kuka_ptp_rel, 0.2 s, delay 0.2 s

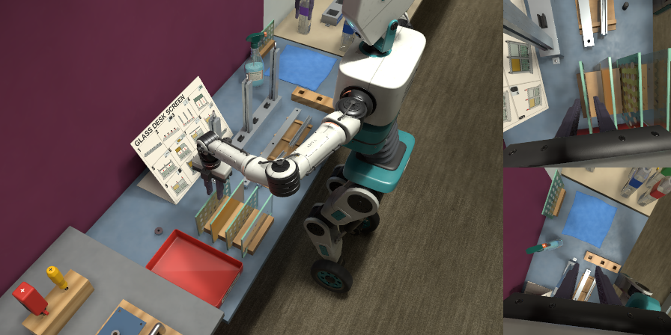R joints 120 53 -94 95 -70 108 -60, 440 -291 1117, 0 0 -100, -97 -25 0, 39. L joints 92 80 -106 97 88 -76 -73, 403 479 844, -1 1 -100, -100 0 1, 32. Torso joints 355. Base. Camera -171 1227 2108, 31 -56 -77, -87 -48 -1

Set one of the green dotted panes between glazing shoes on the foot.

L: PTP_REL {A1 -0.05, A2 -0.02, A3 -0.07, A4 -0.04, A5 0.00, A6 0.13, A7 -0.02}
L: GRIP(0.0)
